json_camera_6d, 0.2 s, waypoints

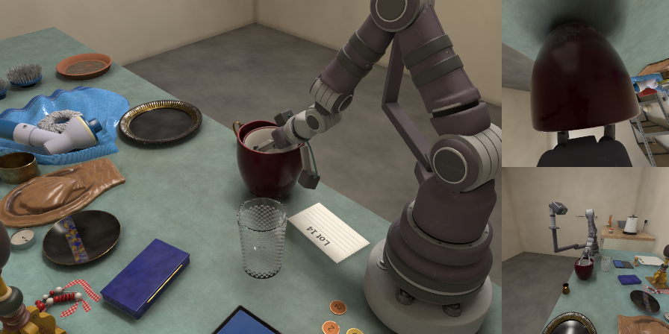R 28 -35 812, -41 21 89, -82 35 -46, 45. Camera 550, -1 -80 -60
{"arm": {"position": [0.028, -0.035, 0.812], "rotation": [0.411, 0.911, -0.028, -0.815, 0.354, -0.459], "gripper": 0.045}}

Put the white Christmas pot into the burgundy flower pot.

{"arm": {"position": [0.028, -0.046, 0.804], "rotation": [0.412, 0.911, -0.028, -0.815, 0.354, -0.459], "gripper": 0.045}}
